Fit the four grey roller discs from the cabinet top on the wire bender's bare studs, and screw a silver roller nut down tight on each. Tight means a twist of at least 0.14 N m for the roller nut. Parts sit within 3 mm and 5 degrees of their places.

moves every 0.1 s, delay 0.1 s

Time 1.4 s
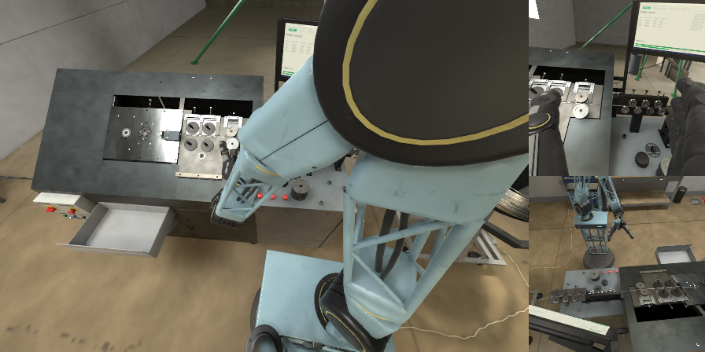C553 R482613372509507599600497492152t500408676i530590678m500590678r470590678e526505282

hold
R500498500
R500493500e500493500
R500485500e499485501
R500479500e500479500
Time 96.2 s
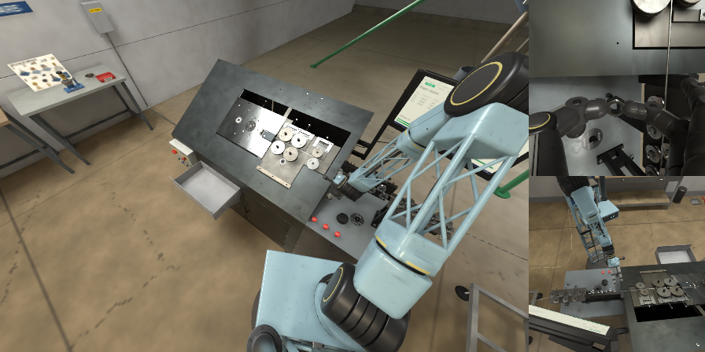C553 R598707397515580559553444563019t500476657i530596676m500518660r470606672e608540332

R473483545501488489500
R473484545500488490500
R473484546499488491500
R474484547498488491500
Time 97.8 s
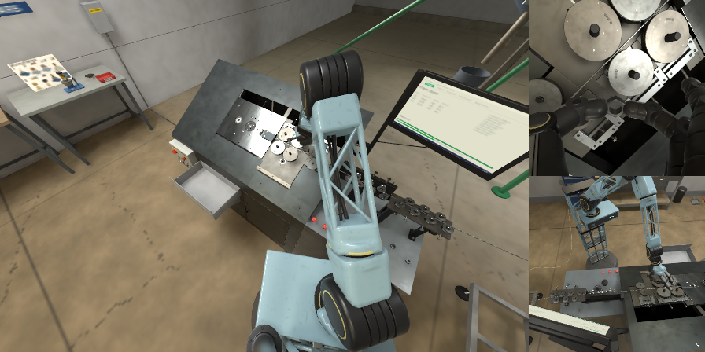C553 R558686467513582556475448582019t500476657i530596676m500518660r470606672e532546350

R492509526492497493500e462539515
R495513520491499493500e468541515
R497514515492500493500e476537513
R499512510494501495500e484529509
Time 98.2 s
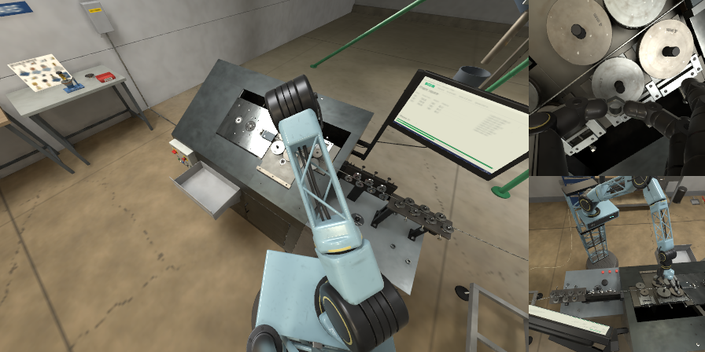C553 R554690478520587545466463587019t500476657i530596676m500518660r470606672e517562356

R500506504e491515504
Re497504501
hold
hold
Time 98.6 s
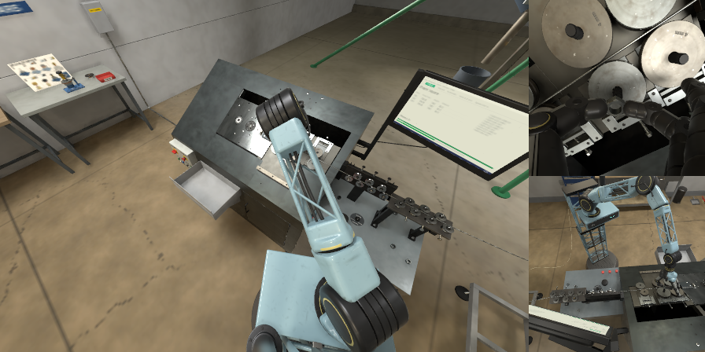C553 R554693481524589540465470589019t500476657i530596676m500518660r470606672e512570359

hold
R500505504501500500500
R500509507501499499500
R501509506
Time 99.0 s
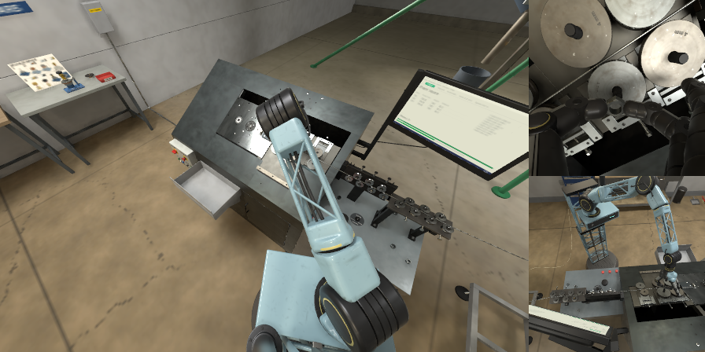C553 R554694482524588541465469588019t500476657i530596676m500518660r470606672e512571359

R501506503501500500500
R502503501
R501502501501501501500
R501502501502506503500
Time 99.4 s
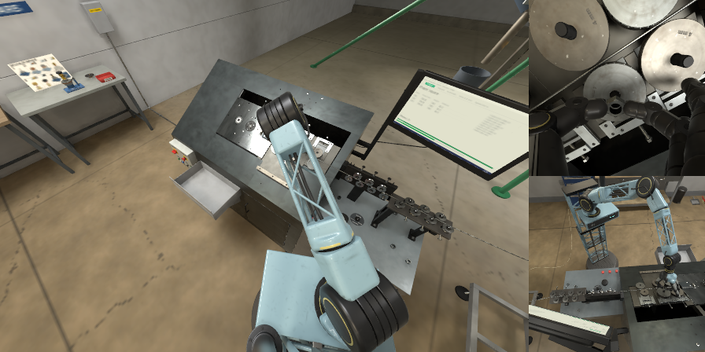C553 R554697483524588541465468588019t500476657i530596676m500518660r470606672e513574361

R501502501505514506500
R501501501510526512500
R501501500514537518500
R501502500516542520500
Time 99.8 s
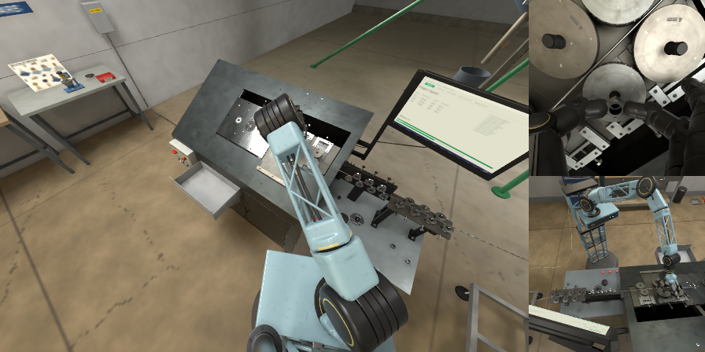C553 R555697484525587543488459590019t500476657i530596676m500518659r470606672e510575360

R501502500516543520500
R500501500515542520500
R501502500515540519500e474522495
R501502500515539518500
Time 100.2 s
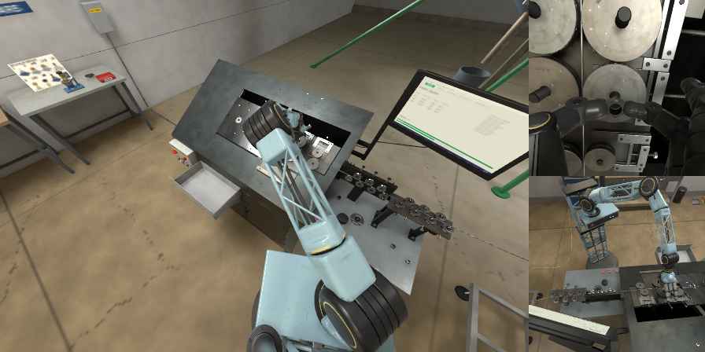C553 R555697483526585546555448565019t500476657i530596676m500518659r470606672e502580358

R500502500514537517500t500504499i500499501m500490495
R499500499511529513500
R499498498505515506500
R498497498
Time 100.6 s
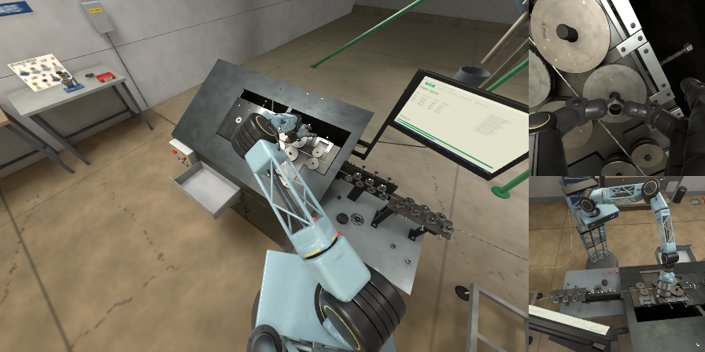C553 R555697483530583547590458516019t500476657i530595676m500518659r470606672e492588356

hold
R499498499501500500500
hold
hold
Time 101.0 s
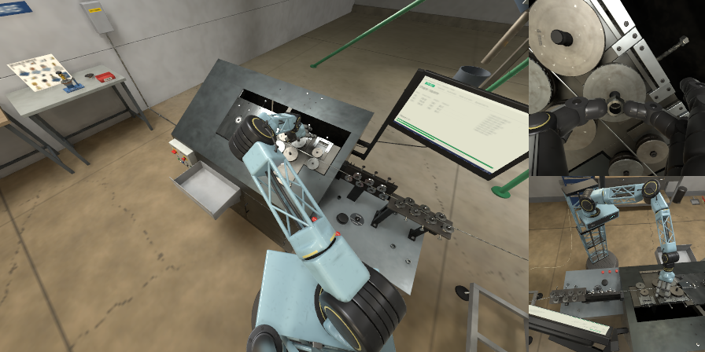C553 R555697483531583547591459512019t500476658i530595677m500518660r470606672e491589355

Rt500503500i500501499m500492497r500504497
Rt500491512i500508496m500506510r500505496
Rt500464522i500517491m500536521r500513490
Rt500444518i500521487m500562518r500513491
R500501500499500500500t500447507i500520486m500561506r500520484
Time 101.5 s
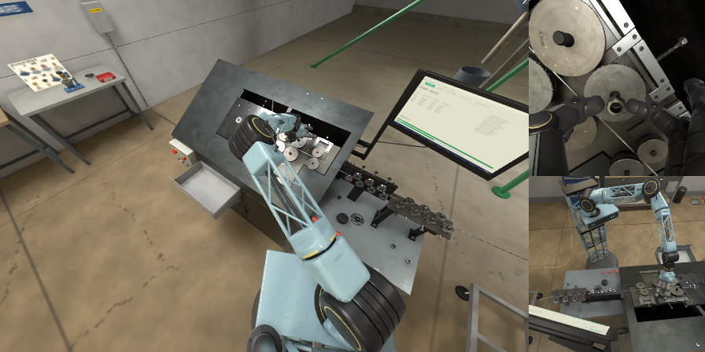C553 R555696483531582548591459512040t500465670i530603673m500529672r470606671e491589355

Rt500464498r500515488
Rt500481496i500509493m500516496r500509492
Rt500491497
hold
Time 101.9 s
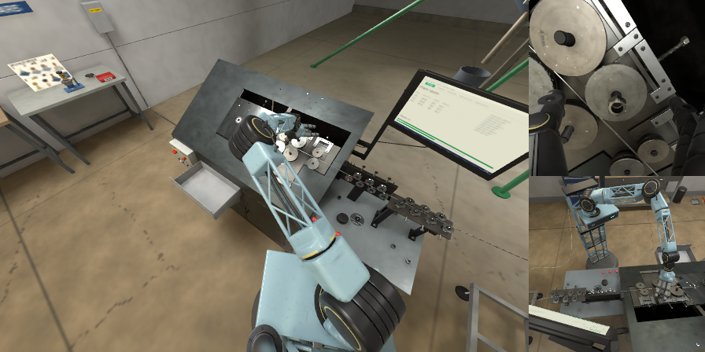C553 R555696483531583547591459512152t500412678i530623659m500589679r470624658e491589355

R505495499500501498500t500497499
R513485497500503494500
R518477496499505490500i500502498
R520475496499506489500
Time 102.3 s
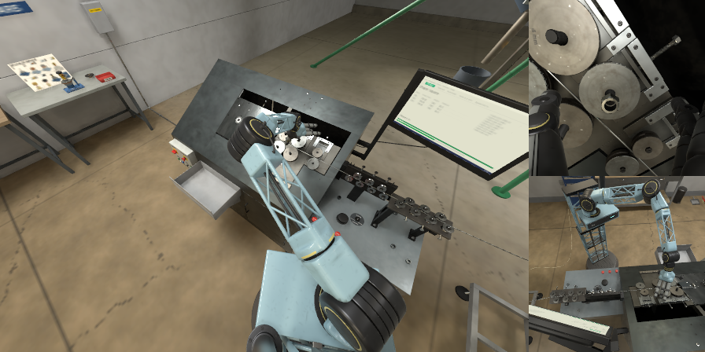C553 R557694482535582546589456510152t500407676i530623658m500590678r470625657e489590354

R519479499499505491500
R515485503
R510492505500501498500
hold
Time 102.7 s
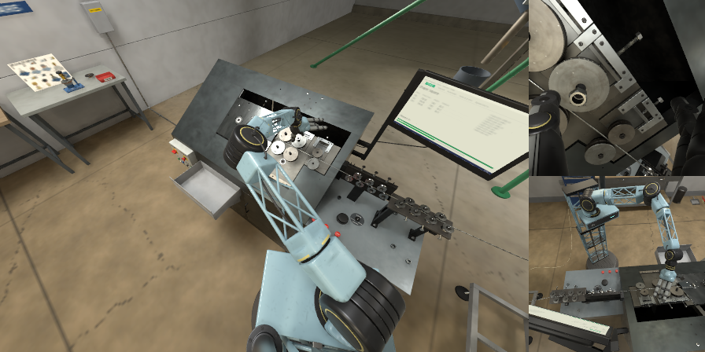C553 R565685482547577543584446506152t500407676i530623659m500590678r470625657e485596353

hold
R500499500
hold
hold
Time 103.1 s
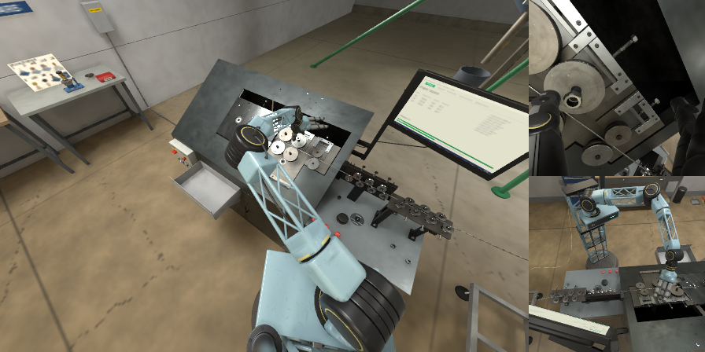C553 R566684483548577543584445505152t500407676i530623659m500590678r470625657e486596354

R508493510
R517486518
R528488510e519495511
R531493494t500502501e513489506
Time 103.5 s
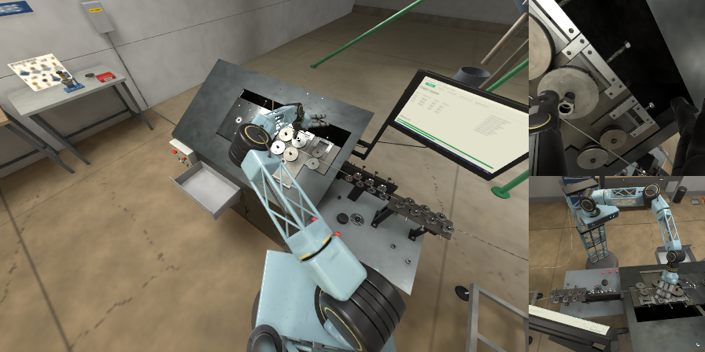C553 R570681487548577543584445505152t500405675i530623659m500590678r470625657e490596357

R522502478t500504501e501486497
R510512468498499499500e491488491
R490519472t500499499e484496489
R474514489e481505489
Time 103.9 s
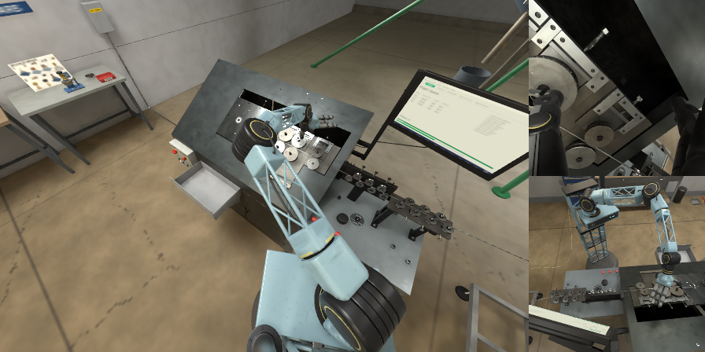C553 R578682481547577542584447503152t500411677i530623659m500590678r470625657e491592356

R471508507t500497499e486516495
R476499522t500495498e496520503
R493489529t500496499e510514511
R511485525t500499500e519505514
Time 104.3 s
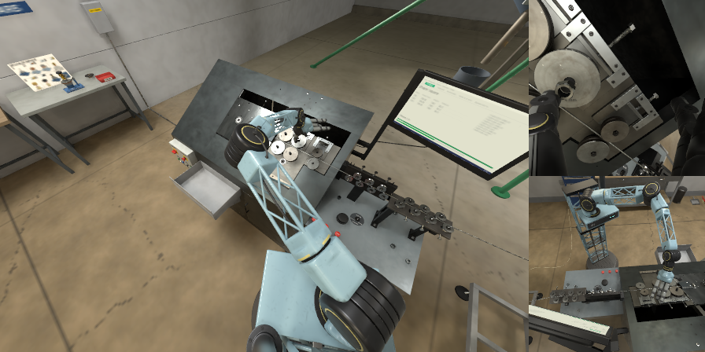C553 R568685482548577542583445506152t500406675i530623659m500590678r470625657e486596354

R526487509t500501501e518495510
R530493493t500503501
R522503478t500505502
R510512468t500505502
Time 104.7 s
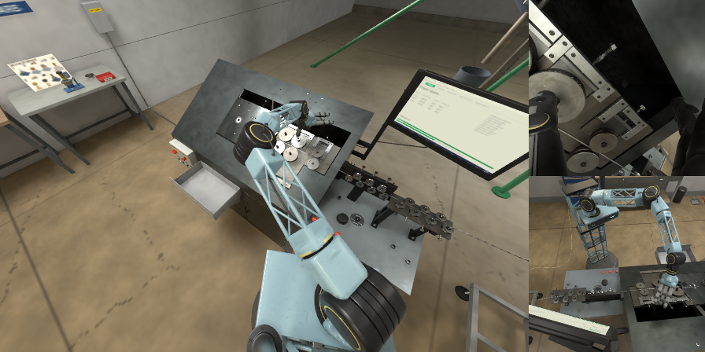C553 R575679487548577542584446503152t500403674i530623659m500590678r470625657e493596358

R492520469t500501501
R474515488t500497499
R469509508t500495498
R475499522t500494497
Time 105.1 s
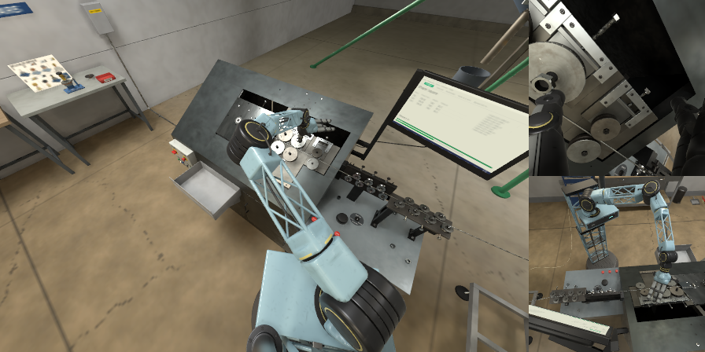C553 R574685478548577542584446504152t500413678i530623659m500590678r470625657e487593354

R492488529t500495497
R511485525t500499499
R527487510e519496511
R531493493t500501501e512488504
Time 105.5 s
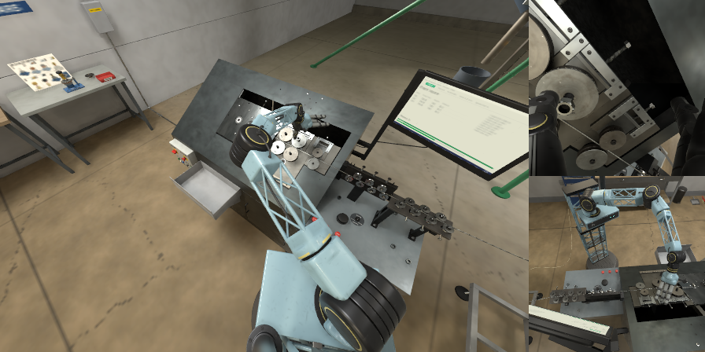C553 R570682487548577542584445505152t500405674i530623659m500590678r470625657e491598357

R522502478t500504502e501485497
R509512468e490486490
R491520469t500501501
R474515488t500497499
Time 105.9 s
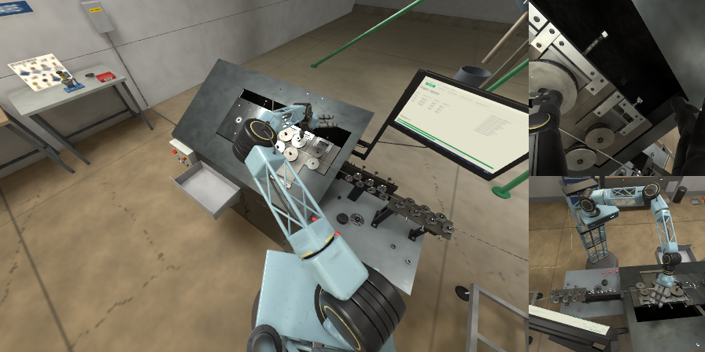C553 R579682481548577542585447502152t500411677i530623659m500590678r470625657e491593357

R469508507t500495498
R476499522t500494497
R492489529t500495498
R511485525
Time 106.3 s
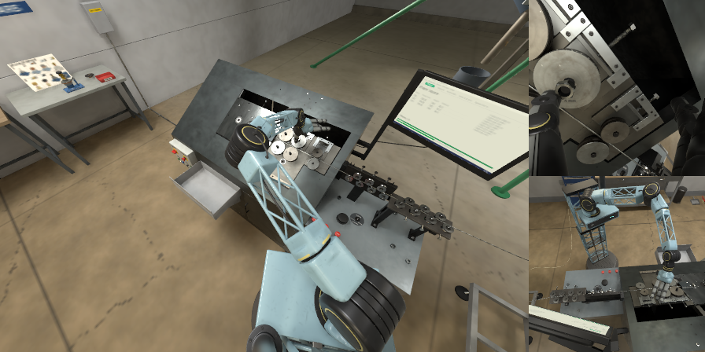C553 R569685482548577542583445506152t500406675i530623659m500590678r470625657e487597355

R526487510
R530493493t500502501e512487504
R523502478t500505502e500485496
R510512468t500505502e490486490
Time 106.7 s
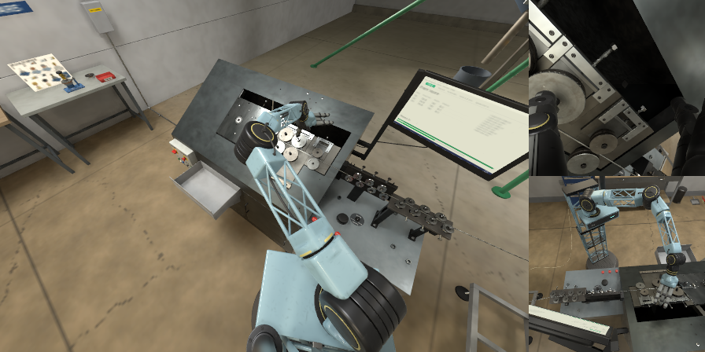C553 R576680487548577542584446503152t500403674i530623659m500590678r470625657e493596358

R492520468t500503501e483495488
R474516487t500497499e480505488
R469508508t500495498e487514495
R475499522t500493497e497518503
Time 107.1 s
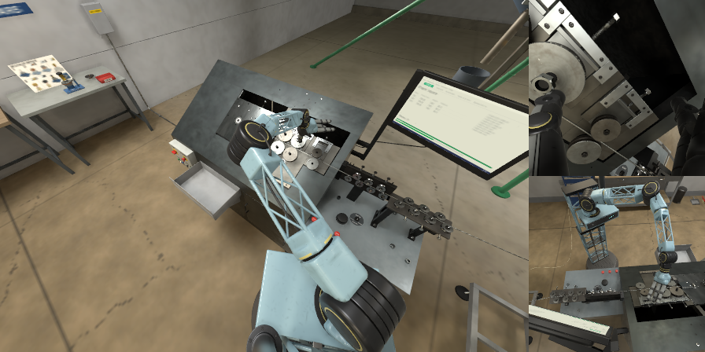C553 R574686478548577542584446504152t500413678i530623659m500590678r470625657e487594355

R492488529e509513509
R511485525t500499499e519505513
R526488509e519493510
R531493493t500502501e513485504
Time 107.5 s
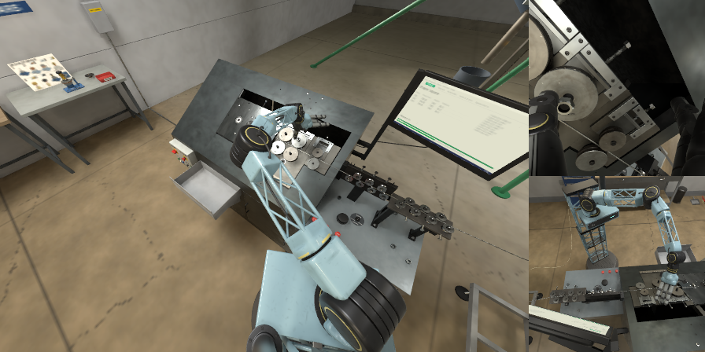C553 R570682487548577542584445505152t500404674i530623659m500590678r470625657e490599357

R523502478t500504502e501485497
R510512468t500505502
R491520470t500501501
R475515486
